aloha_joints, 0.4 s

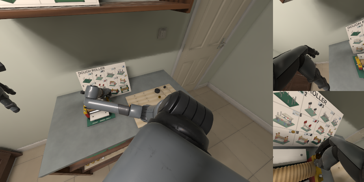R joints 19 22 -25 93 -10 -104 92, 571 -284 130, 1 0 -100, 35 -94 0, 16, tips 16 31 123, 25 65 124, 6 63 123, -14 43 57. L joints 92 57 -67 92 -107 79 -124, 604 59 431, 0 0 -100, -100 0 0, 96, tips 17 13 122, 29 -106 123, 6 -107 125, -18 -107 121. Torso joints 756. Base. Head -53 47. Camera 98 -62 711, 41 -54 -73, -80 -61 0
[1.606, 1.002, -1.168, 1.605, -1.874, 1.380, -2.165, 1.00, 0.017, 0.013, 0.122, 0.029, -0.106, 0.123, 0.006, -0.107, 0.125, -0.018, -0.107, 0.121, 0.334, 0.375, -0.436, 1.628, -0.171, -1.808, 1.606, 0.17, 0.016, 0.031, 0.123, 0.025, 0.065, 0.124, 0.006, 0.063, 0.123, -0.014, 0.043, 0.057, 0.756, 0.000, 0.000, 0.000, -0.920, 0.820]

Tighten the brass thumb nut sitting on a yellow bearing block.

[1.605, 1.002, -1.168, 1.603, -1.874, 1.378, -2.167, 1.00, 0.017, 0.013, 0.122, 0.029, -0.106, 0.123, 0.006, -0.107, 0.125, -0.018, -0.107, 0.121, 0.346, 0.372, -0.438, 1.618, -0.167, -1.817, 1.599, 0.02, 0.020, 0.046, 0.118, 0.024, 0.058, 0.122, 0.006, 0.059, 0.121, -0.013, 0.042, 0.057, 0.756, 0.000, 0.000, -0.001, -0.920, 0.820]
